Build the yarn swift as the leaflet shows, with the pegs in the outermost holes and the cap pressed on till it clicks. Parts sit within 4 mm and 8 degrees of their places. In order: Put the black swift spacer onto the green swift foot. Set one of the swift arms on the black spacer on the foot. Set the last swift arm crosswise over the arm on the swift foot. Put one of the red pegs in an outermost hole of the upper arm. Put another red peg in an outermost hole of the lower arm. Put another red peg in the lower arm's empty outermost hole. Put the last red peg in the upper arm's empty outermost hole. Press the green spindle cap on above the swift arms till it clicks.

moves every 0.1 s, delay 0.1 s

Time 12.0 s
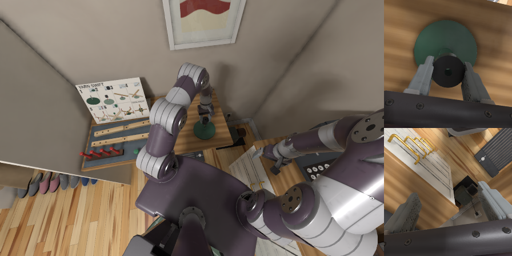C562 R588663287499600500409499542094e568542254 L520693360505597476402500482046e496579331

L500505495
L500505496
L500505497
L499505498
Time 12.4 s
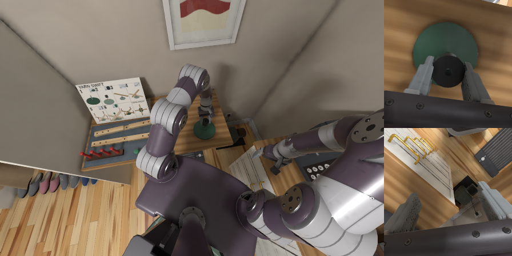C562 R588663287499600500409499542094e568542254 L521695358505597476402500482046e497581331

L499505498
L499505498
L499504497
hold
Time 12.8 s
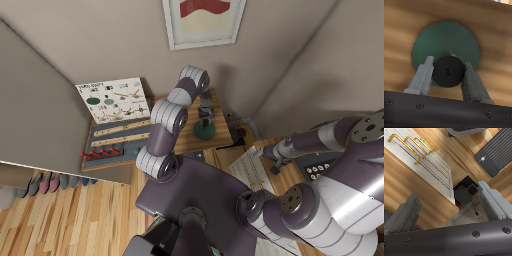C562 R588663287499600500409499542094e568542254 L521697359505597476402501482046e497582332

hold
L499501498
L499505498
L499510498
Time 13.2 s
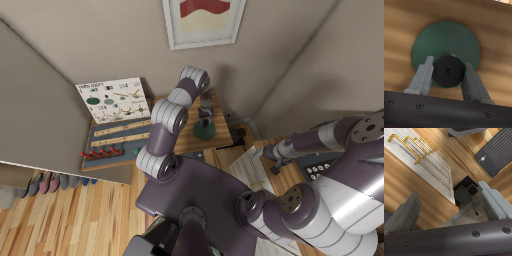C562 R588663287499600500409499542094e568542254 L521698358505597476402500482046e497583332

L499516498
L499520498
L499521498
L499520498
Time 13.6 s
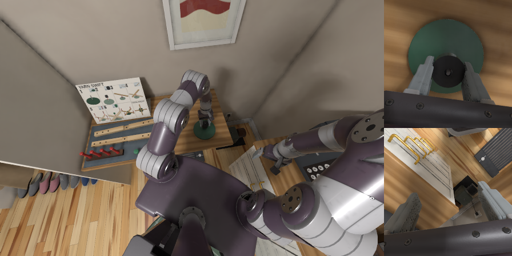C562 R588663287499600500409499542094e568542254 L521705358505597475402500482046e498588333

L499516498
L499511498
L499506498
hold
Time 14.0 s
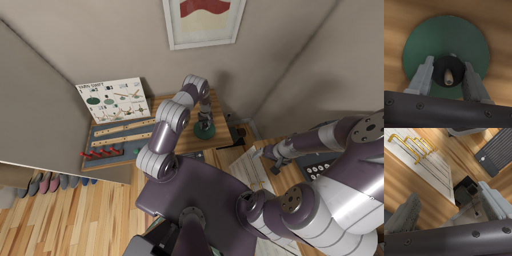C562 R588663287499600500409499542094e568542254 L521711358505597475402500482046e499594335

hold
L499500497
hold
hold
hold
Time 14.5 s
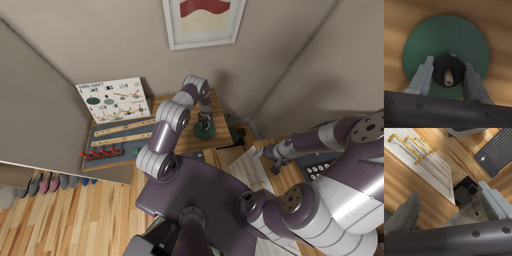C562 R588663287499600500409499542094e568542254 L521711358505597476402500482046e499594335

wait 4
L499500497500500500526
hold
L499499498
hold
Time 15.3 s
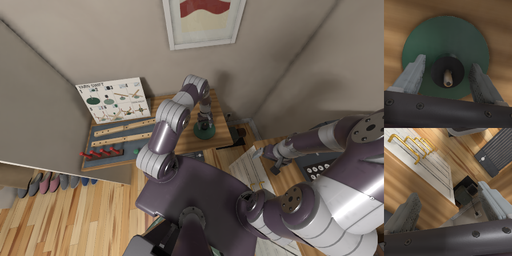C562 R588663287499600500409499542094e568542254 L521711358504597476402500482072e499594335

hold
hold
L500493498
L500483498
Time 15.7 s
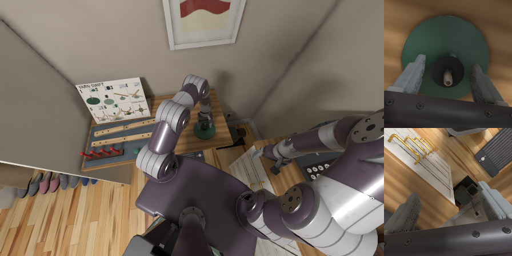C562 R588663287499600500409499542094e568542254 L521711358504597476402500482072e499594335

L496470500
L490461501501501500496
L478458505502504500500
L466459508504508501497
